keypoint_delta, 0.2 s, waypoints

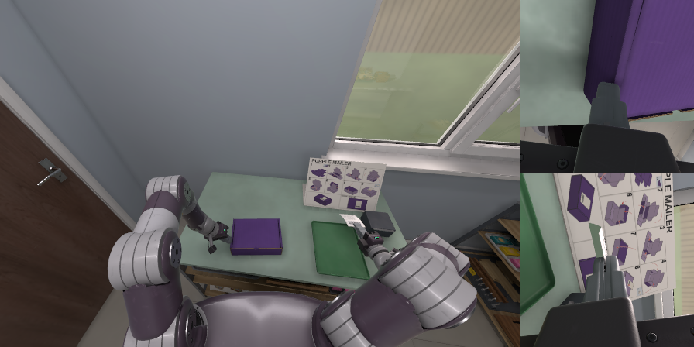R 444 722 413, -9 25 96, 1 -97 26, 0. L -153 804 389, 42 90 9, 91 -42 1, 0. Base. Camera 893, 0 69 73, 100 0 0

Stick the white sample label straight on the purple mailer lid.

R435492502492501498492510497 L501504500499500500499500500 B500500500
